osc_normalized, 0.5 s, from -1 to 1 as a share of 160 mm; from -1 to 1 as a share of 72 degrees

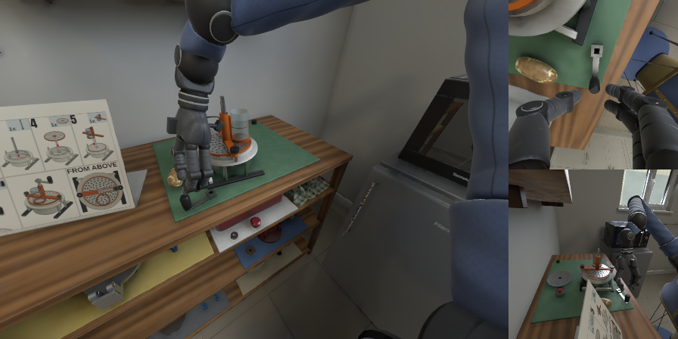R 495 85 105, -15 28 -95, -86 -51 -1, 40, tips 0 -32 177, 15 30 178, -15 31 178. Base. Camera 140 -20 387, 78 -15 -61, -20 -98 0

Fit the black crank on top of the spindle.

[-0.030, 0.058, -0.186, 0.000, 0.000, 0.000, 0.48, 0.000, 0.000, 0.000, 0.000, 0.000, 0.000, 0.000, -0.007, 0.000, 0.000, 0.000, 0.000]
